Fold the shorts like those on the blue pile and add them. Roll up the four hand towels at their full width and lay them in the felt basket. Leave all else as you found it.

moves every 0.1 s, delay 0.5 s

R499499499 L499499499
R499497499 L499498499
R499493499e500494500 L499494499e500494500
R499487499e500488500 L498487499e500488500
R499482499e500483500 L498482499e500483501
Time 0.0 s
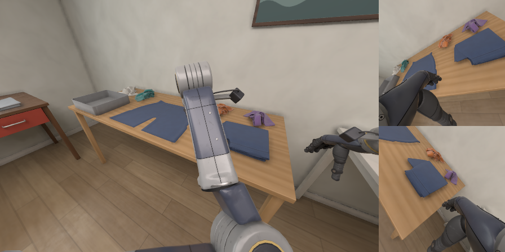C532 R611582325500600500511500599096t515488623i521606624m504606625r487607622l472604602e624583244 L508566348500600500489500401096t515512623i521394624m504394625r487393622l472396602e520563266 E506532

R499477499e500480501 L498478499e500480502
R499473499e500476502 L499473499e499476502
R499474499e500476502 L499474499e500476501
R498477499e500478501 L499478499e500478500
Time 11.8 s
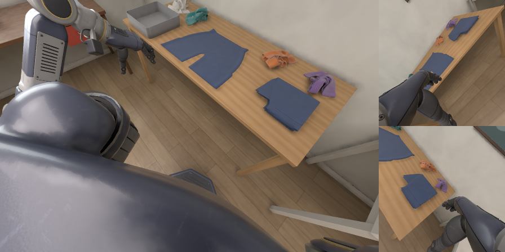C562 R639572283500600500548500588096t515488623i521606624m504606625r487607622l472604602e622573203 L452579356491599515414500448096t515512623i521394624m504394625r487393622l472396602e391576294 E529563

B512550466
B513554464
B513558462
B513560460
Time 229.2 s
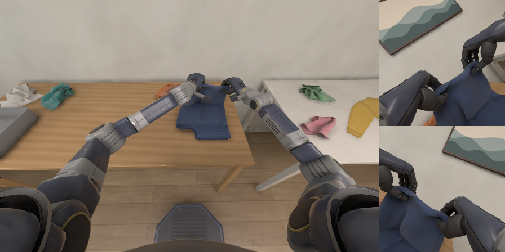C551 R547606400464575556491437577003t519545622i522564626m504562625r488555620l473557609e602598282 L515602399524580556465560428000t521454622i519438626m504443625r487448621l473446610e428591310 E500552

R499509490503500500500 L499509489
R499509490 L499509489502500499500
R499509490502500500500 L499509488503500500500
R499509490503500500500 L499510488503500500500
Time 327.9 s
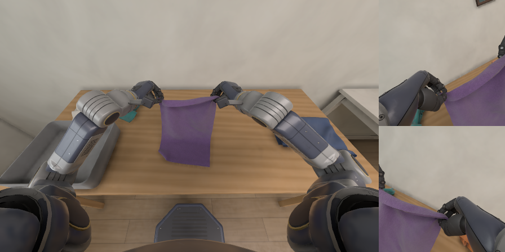C551 R526585351469586540496457590000t516551620i527557626m504554625r487550622l472552610e607591283 L469585352532586539493543410000t517453621i522439627m504444626r487451622l472449609e395601280 E500552

R500522521501502498500e493505503 L501522522501498502500e506504502
R500522521501502499500e492506503 L500522522501498501500e507504502
R500522522501501499500e492506504 L500521522501498501500e507504504
R500521522501501499500e491505505 L501521522
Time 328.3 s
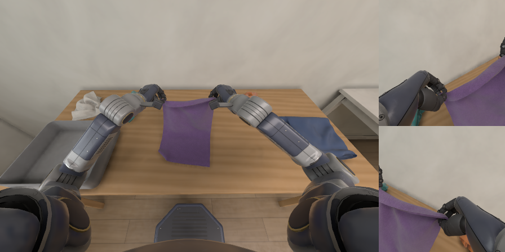C551 R526594360473586543498455589000t516551620i527557626m504554625r487550622l472552610e604596282 L469594361529586541494545411000t517453621i522439627m504443626r487451622l472449609e399606279 E500552

R501521522501501499500e491504506 L501521522501499501500
R500521522501501498500 L500521522501499501500
R500521522 L500521522501499501500
R500521522500501499500 L500520522500499502500
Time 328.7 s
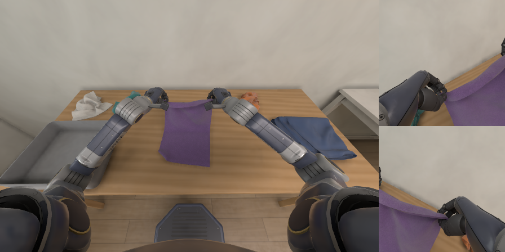C551 R526604371476587544499455589000t516551620i527557626m504554625r487550622l472552610e601599283 L469604372525587543495545411000t517453621i522439627m504443626r487451622l472449609e402608279 E500552

R501521522500502499500 L501521522500499502500
R500520522501502499500 L500521522501498501500
R500520522501501499500e488500511 L500521521501498501500
R500521521500501499500e488498512 L500520522
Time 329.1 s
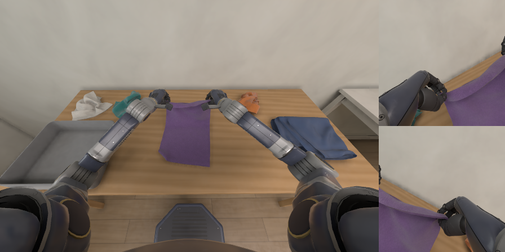C551 R526614381479587545499454589000t516552620i527557626m504554625r487550622l472552610e597601286 L470614382523587544496546411000t517453621i522439627m504443626r487451622l472449609e406609282 E500552

R500521521501501498500e486499511 L500520522500499501500
R500520522 L500521522500499501500
R500519520500501499500 L500519520501499501500
R501511512 L500511512501499501500
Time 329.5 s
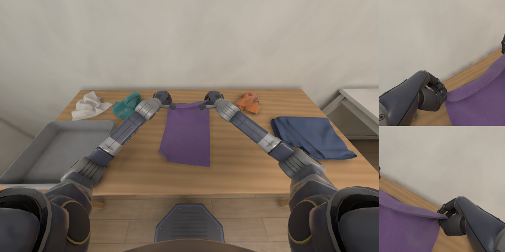C551 R526625393481587545500454589000t516552620i527557626m504554625r487550622l472552610e591603289 L470625394520587545497546411000t517453621i522439627m504443626r487451622l472449609e410609286 E500552

hold
R500498498501500500500
R500499498
hold
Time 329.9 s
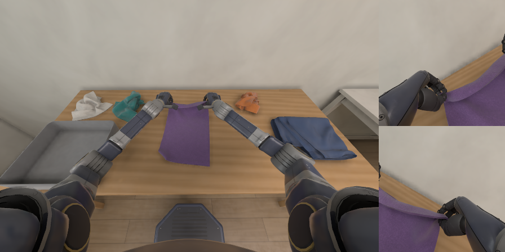C551 R526635403484587546500454589000t516552620i527557626m504554625r487550622l472552610e586602294 L470635404518588544497546411000t517453621i522439627m504443626r487451622l472449609e415608291 E500552

hold
hold
hold
hold
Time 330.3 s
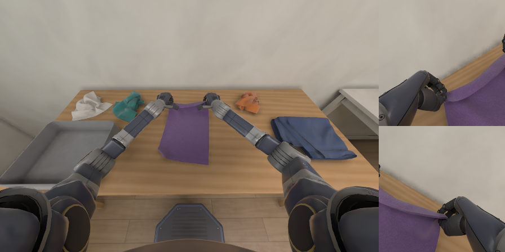C551 R527636405484587546500454589000t516552620i527557626m504554625r487550622l472552610e584602295 L470636406517587545497546411000t517453621i522439627m504443626r487451622l472449609e417608293 E500552

hold
hold
hold
hold
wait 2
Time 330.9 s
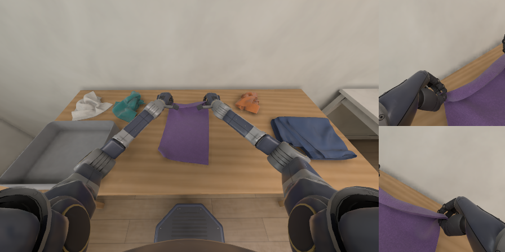C551 R527637405484587546500454589000t516552620i527557626m504554625r487550622l472552610e583602295 L470636406518587545497546411000t517453621i522439627m504443626r487451622l472449609e417608293 E500552

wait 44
L500500500
R500503500502501500500 L500504503502500500500
R500507501504503500500 L499508506503501500500
R500509502505503500500 L499510508504502500500
R500508502505503500500 L499509508504502500500
R500508502505503500500 L499510508504501500500
R501508500505503500500 L499509507504501499500
R501509495506503500500 L499509504506502499500
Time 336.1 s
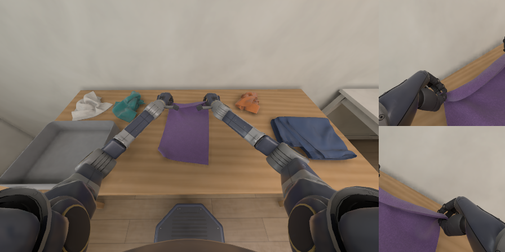C551 R527637405484587547501452588000t516551620i527557626m504554625r487550622l472552610e583603295 L470637407518587546497547412000t517453621i522439627m504443626r487451622l472449609e418608293 E500552

R500509490508504500500 L499510500508501499500
R500509488509504500500 L500510498508501498500
R500508489509503500500 L499511497507501499500
R500505493506502500500 L498508497
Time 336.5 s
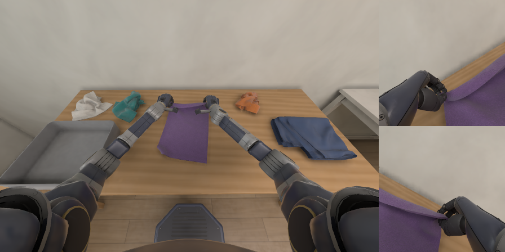C551 R527641407487583555506446584000t516551620i527557626m504554625r487550622l472552610e578609292 L470642411519584551495553415000t517453621i522439627m504443626r487451622l472449609e421609293 E500552

L499504498502500500500
hold
hold
hold
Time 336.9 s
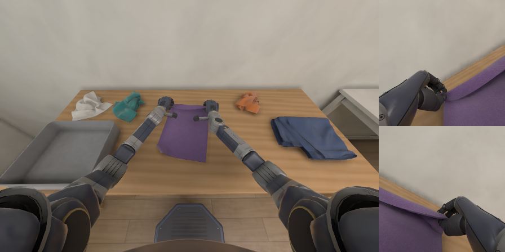C551 R527646404490576564510436577000t516551620i527557626m504554625r487550622l472552610e572618285 L470646412523577559494562422000t517453621i522439627m504443626r487451622l472449609e427615290 E500552

hold
hold
R501498498
hold
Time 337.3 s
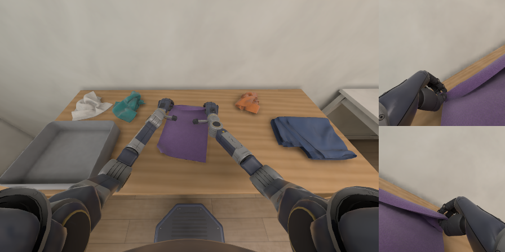C551 R527647403491574567511434574000t516551620i527557626m504554625r487550622l472552610e570620282 L469648412523576561494564423000t517453621i522439627m504443626r487451622l472449609e431618287 E500552

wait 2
R501501504
R501502508
R501502509
R501502508 Lt502474485
R502502505t502514492i493484493m501494497r500502500l500502500 L499499500t501482491i498521491m501509495r500497500l500497500
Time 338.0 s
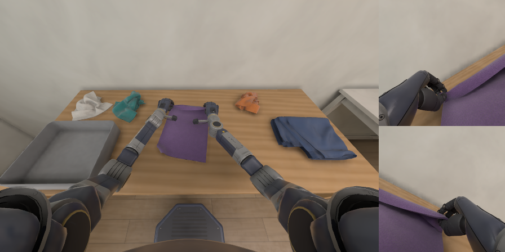C551 R527646403491574567511434574000t516551620i527557626m504554625r487550622l472552610e570620281 L469648412523576561494564423000t517453621i522439627m504443626r487451622l472449609e431618287 E500552

R503502502t500497500i494492497m500500499r500506500l500505500 L498500500t499499500i498511496m500503498r500493500l500494500
R503500500t499483504i494503499m500507500r500511500l500511500 L498500500t497514503i498501498m500496499r500486501l500488500
R503499500t499482505i497501500m500505501r500507500l500505499 L497499500i497503498m500498499r500492500l500494500
R507499499t499476505i497506499m501511501r500509500l501507500 L494498499t496519503i498498498m501493499r500492499l500490500
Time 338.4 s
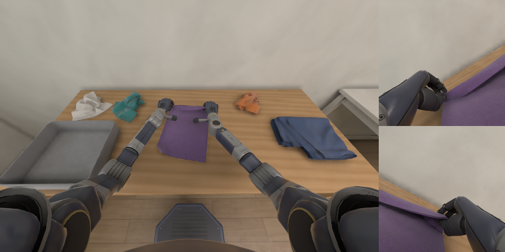C551 R528647406491574567511434574000t516551620i527557626m504554625r487550622l472552610e569619284 L469648412523576561494564423000t517453621i522439627m504443626r487451622l472449609e431618287 E500552

R512499499t500487502i499504500m500505501r500504500l500505500 L492497499t498511501i500498499m500496499r500497499l500496500
R515497498t500487500i499508500m500508500r500509500l500509500 L489494499t500510500i500492500m500492500r500491500l500491500
R516497498t499490500r500506500l500508500e510499498 L488493499l500493500
R517497498t498491500i500504500 L487493499
